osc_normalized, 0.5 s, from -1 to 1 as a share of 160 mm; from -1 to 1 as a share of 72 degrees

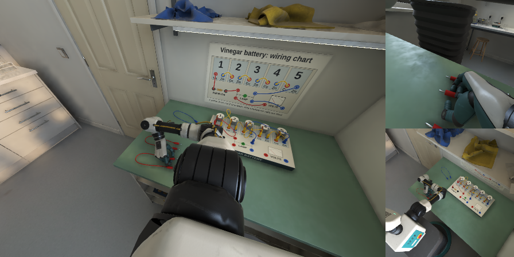R 217 -428 847, -48 -7 -87, -13 99 0, 11, tips 18 29 106, 17 66 107, 6 43 74, -10 41 66, -21 39 59. Base. Head -75 45. Camera 20 -84 1484, 17 -68 -71, -97 -26 2

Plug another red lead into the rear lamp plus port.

[-0.004, 0.002, -0.005, 0.000, 0.000, 0.000, 0.89, -0.002, 0.031, -0.002, 0.002, -0.033, -0.002, 0.000, 0.000, 0.000, 0.000, 0.000, 0.000, 0.000, 0.000, 0.000, 0.000, 0.000, 0.000, 0.000, 0.000]
